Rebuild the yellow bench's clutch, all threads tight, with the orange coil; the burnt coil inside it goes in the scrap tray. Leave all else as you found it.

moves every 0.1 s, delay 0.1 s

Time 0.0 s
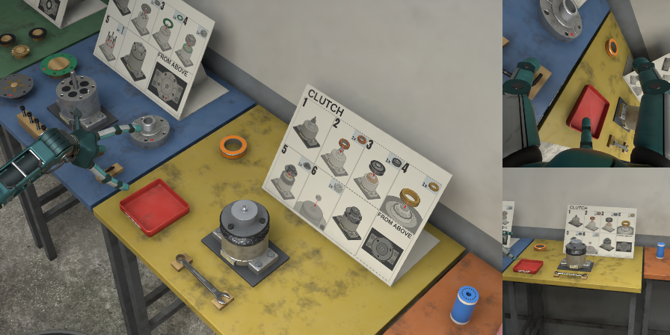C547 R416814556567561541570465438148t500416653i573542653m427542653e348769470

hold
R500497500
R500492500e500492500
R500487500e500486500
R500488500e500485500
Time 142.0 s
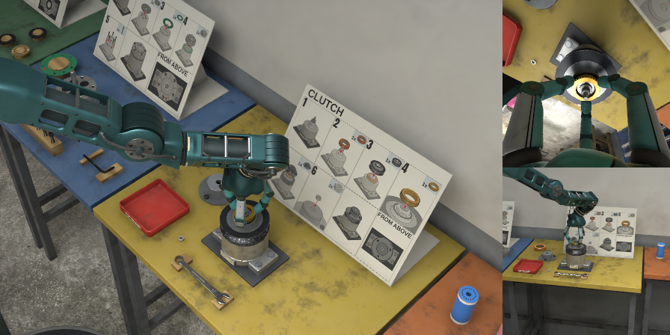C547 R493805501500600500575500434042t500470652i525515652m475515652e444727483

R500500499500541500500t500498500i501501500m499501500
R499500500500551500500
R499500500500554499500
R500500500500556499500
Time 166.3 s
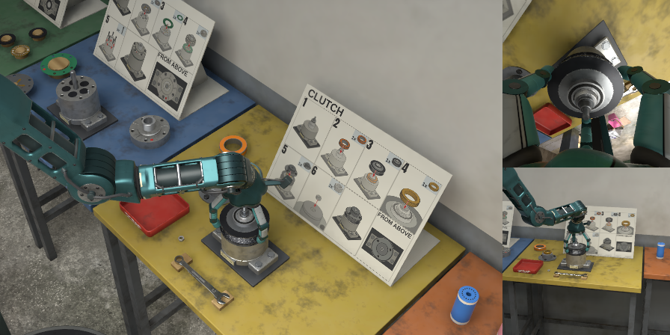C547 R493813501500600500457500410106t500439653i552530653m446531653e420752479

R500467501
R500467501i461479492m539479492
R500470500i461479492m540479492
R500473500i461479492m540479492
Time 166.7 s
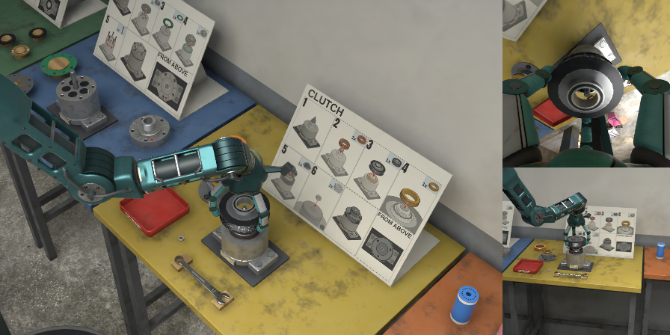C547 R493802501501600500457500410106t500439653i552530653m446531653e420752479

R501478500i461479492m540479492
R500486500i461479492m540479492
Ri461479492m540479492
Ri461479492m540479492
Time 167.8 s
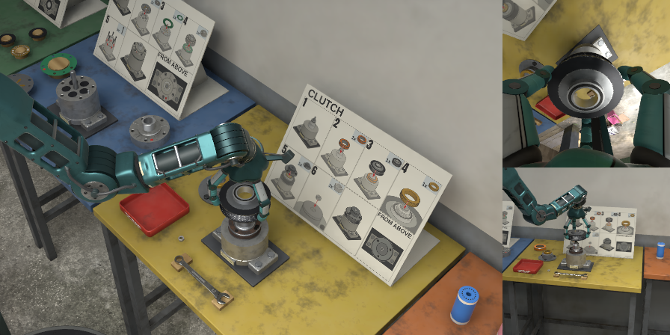C547 R494794501500600500457500410106t500439653i552530653m446531653e421751479

Ri461480492m540480492
Ri461480492m540480492
Ri461480492m540480492
R502497489i461480492m540480492
R507496471i461480492m540480492
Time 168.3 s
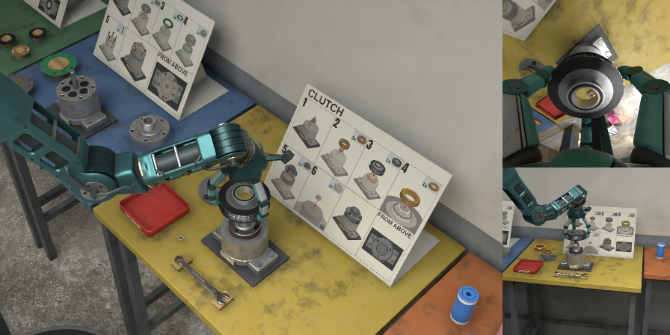C547 R493794501500600500457500410106t500439653i552530653m446531653e421751479

R512496456500500500500i461480492m540480492
R514496450i461480492m540480492
R513496450i461480492m540480492
R512496451i461481492m540480492
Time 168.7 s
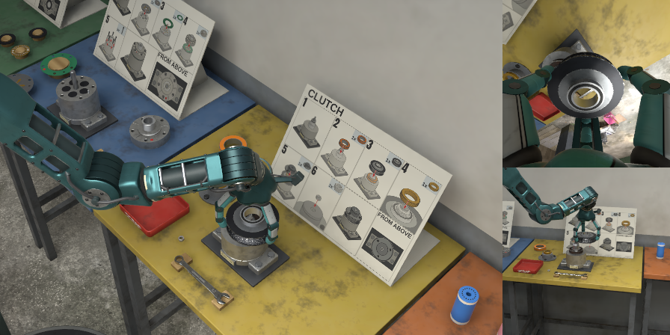C547 R498794483500600500457500410106t500439653i552530653m446531653e425749473

R512496453i461481492m540480492
R512496453i461481492m540480492
R512500454i461481492m541481492
R511506455i461481492m541481492
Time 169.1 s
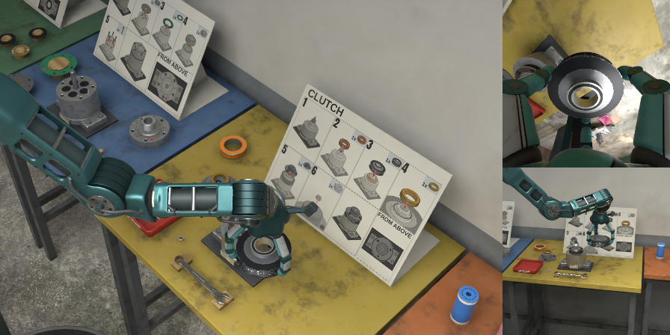C547 R503794463500600500457500410106t500439653i552530653m446531653e431742463

R509509462i461481492m541481492
R506506475i461481492m541481492
R503502489i460481492m541481492
Ri460481492m541481492
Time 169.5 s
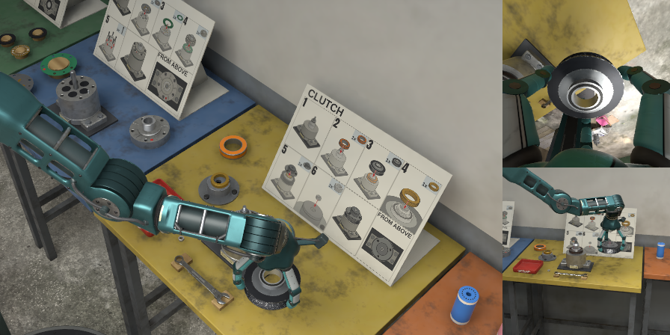C547 R507799448500600500457500410106t500439653i552530653m446531653e436734454

R500496501i460481492m541481492
Ri460481492m541481492
R499497500i460481492m541481492
R499499499i460481492m541481492
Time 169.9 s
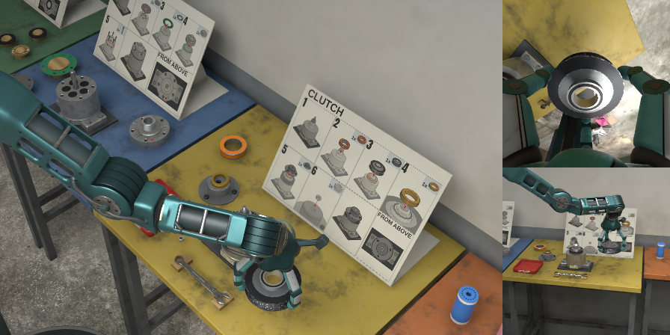C547 R507799448500600500457500410106t500439653i552530653m446531653e437733454

R499503500i460481492m541481492e501505500
R499509500i460481492m541481492e501512500
R499516501i460481492m541481492e501517500
R499520500i460482492m541481492e502518499
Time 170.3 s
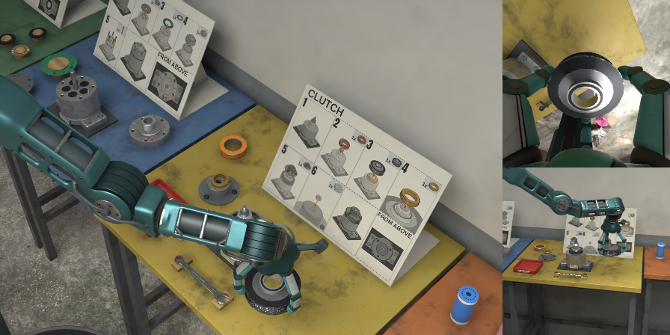C547 R507803448500600500457500410106t500439653i552530653m446531653e437735454

R500519500i460482492m541482492e502518500
R500516500i460482492m541482492e501519500
R500516500i460482492m541482492e501519500
R499517500i460482492m541482492e501520500
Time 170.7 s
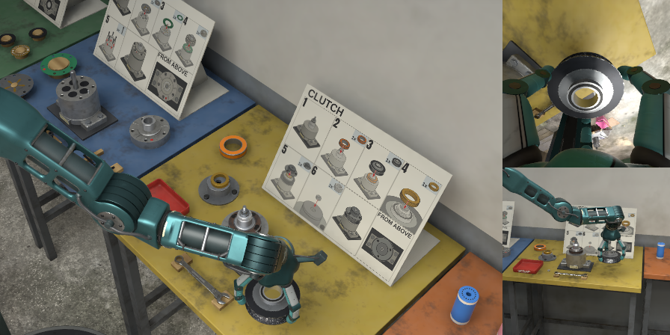C547 R507812448500600500457500410106t500439653i552530653m446531653e437743453

R499516500i460482492m541482492e500521500
R499515500i460482492m541482492e500521500
R499516500i460482491m541482492e500520500
R499517500i460482491m541482492e501519500
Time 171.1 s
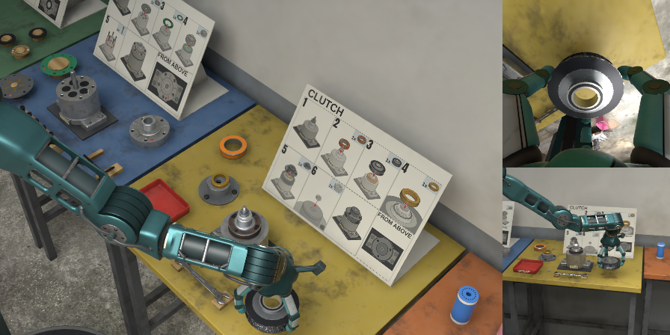C547 R507820448500600500457500410106t500439653i552530653m446531653e437752453

R500515500i460482491m541482492e501519500
R500516500i460482491m542482492e501519500
R500516501i460482491m542482492e500520500
R499515501i460482491m542482492e500521500
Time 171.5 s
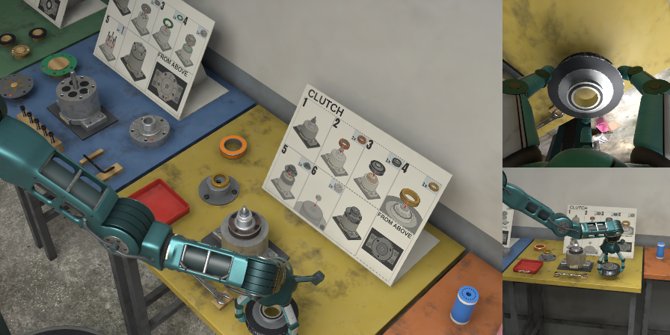C547 R507829448500600500457500410106t500439653i552530653m446531653e437760453

R499510500i460482491m542482492e499521500
R499504500i460482491m542482492e500515500
Rt500527497i460482491m542482492
Ri460482491m542482492
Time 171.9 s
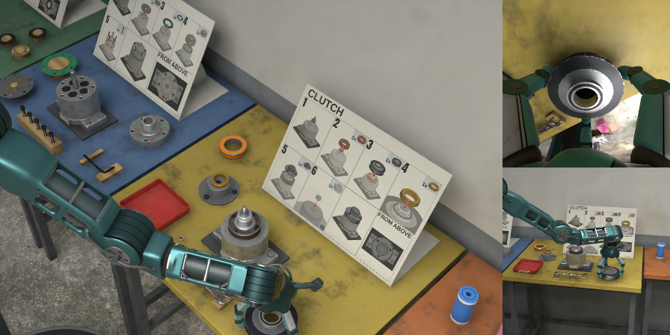C547 R507834448500600500457500410106t500439653i552530653m446531653e437768454

Ri460482492m542482492
Ri459482492m542482492
Ri459482492m542482492
R499499500i459482492m542482492
R499502499i459482492m542482492
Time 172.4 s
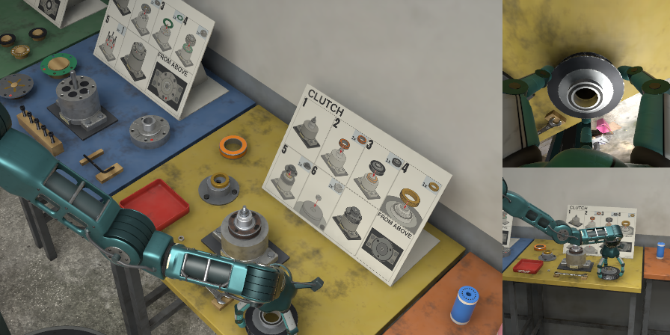C547 R507834448500600500457500410106t500439653i552530653m446531653e437768454

R499504499i459482492m542482492
R499504500i459482492m542482492
R499502500i459482492m542482492
Ri459482492m542482492
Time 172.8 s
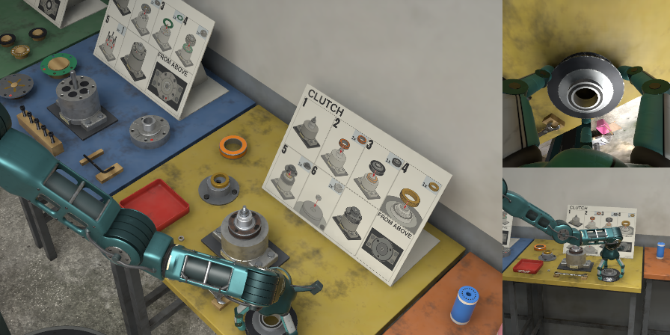C547 R507836448500600500457500410106t500439653i552530653m446531653e437767453

Rt500526498i459482492m542482492
Ri459482491m542482492
Rt500525498i462482492m539481493
R499501500500499500500t500512500i481492499m520492499
Rt500499500i500500501m500500501
R499500500500499501500i501500500m499500500
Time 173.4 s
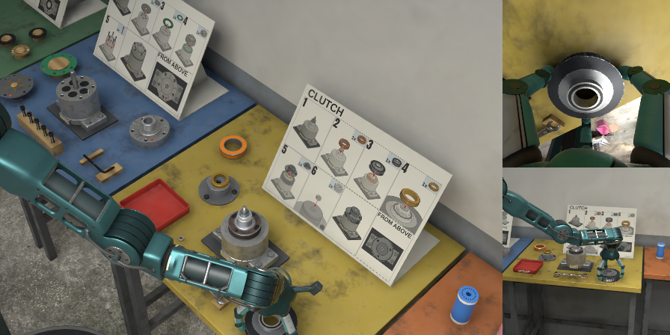C547 R507837448501600500458500409106t500438653i552530653m446531653e437767453

R499501500500499501500t500499500i501501500m499501500
Rt500499500i501501500m499501500
Rt500497500i502501500m498501500
Rt500490500i508504500m492505500
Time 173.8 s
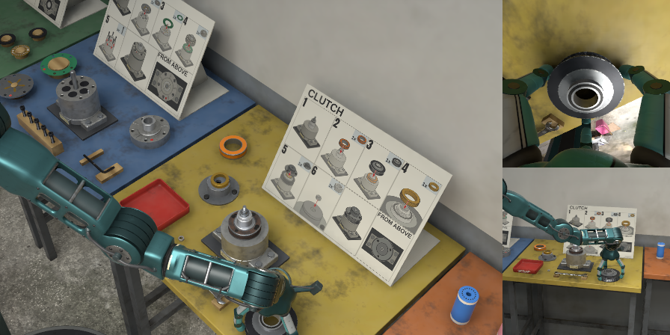C547 R507837448500600500458500409111t500436653i555532653m444532653e438766453

hold
Rm495503500
Rt500499500
hold
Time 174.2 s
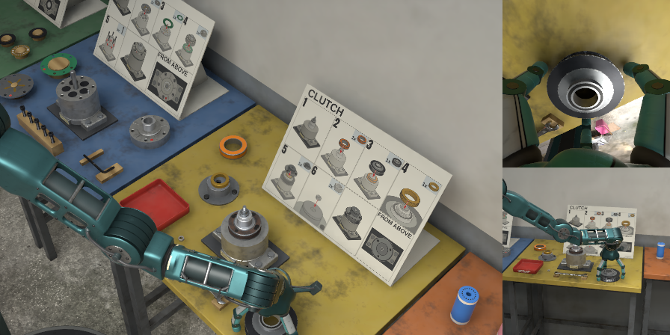C547 R507837448500600500459500409128t500427653i562536653m437536653e438766453

R501500501
hold
hold
hold
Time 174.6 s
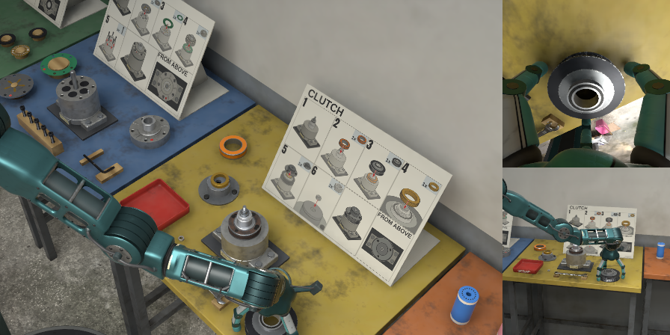C547 R507837448500600500459500409129t500427653i562536653m437536653e438766453

R500482500500501500500t500505500i498499500m502499500
R500464501500502500500t500510500i493496500m507496500
R498456505500503500500t500512500i490494500m509495500
R496455511500503500500i490494500m509495500
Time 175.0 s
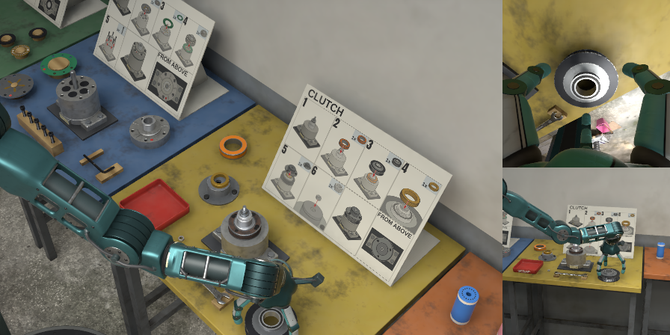C547 R507827449500600500457500410118t500434653i559534653m441534653e437768454

R495454516500503500500t500505500i491495500m509495500
R495454519500503501500t500503500i496498500m503498500
R495454520500503501500t500504500i497498500m504498500
R495456521500503501500t500497500i496498500m504498500
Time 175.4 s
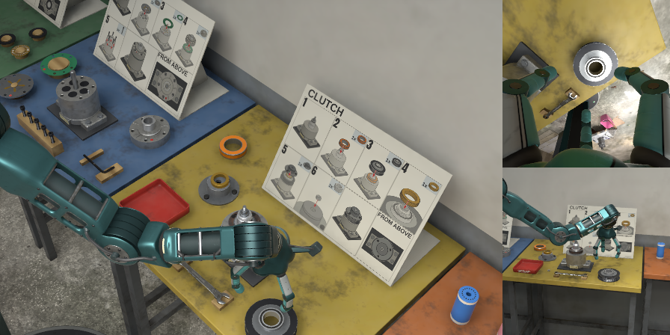C547 R505808455501600500453500412100t500441653i549529653m449529653e436771457

R493466526500503501500t500509500i481489498m519489498
R491476533501503501500t500501500i499500500m502499500
R489488540501503500500t500509499i494496499m508496499
R488496545500503500500t500499499i509505500m492505500
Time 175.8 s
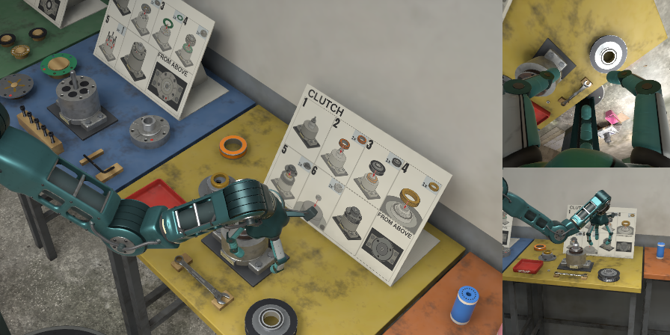C547 R502795467500600500449500414083t500445653i541523652m459524652e437770462

R487502548500503501500
R487502549500503501500t500497500
R487503549500503500500
R488502547500503500500
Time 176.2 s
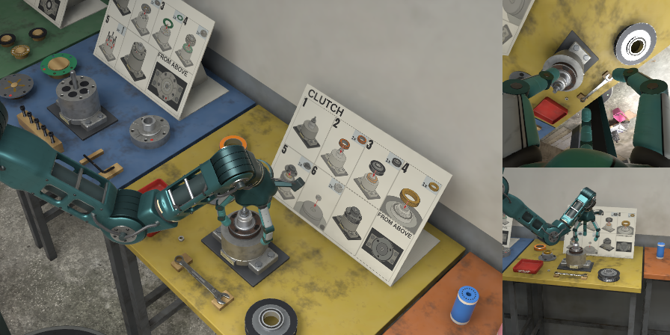C547 R497795488500600500445500416092t500445652i547527652m453527652e434775473

R491502534
R494501520501501500500
R497501508
hold
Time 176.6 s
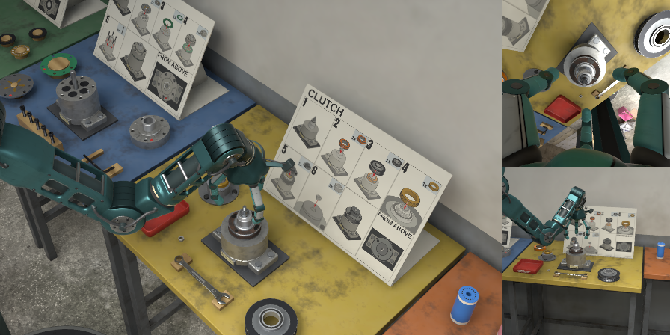C547 R493796501500600500443500418093t500445652i547527652m452528652e431778481

R501500500500500500500
hold
R500501500t500503500i497498500m503498500
R500509499t500504500i495497500m505497500
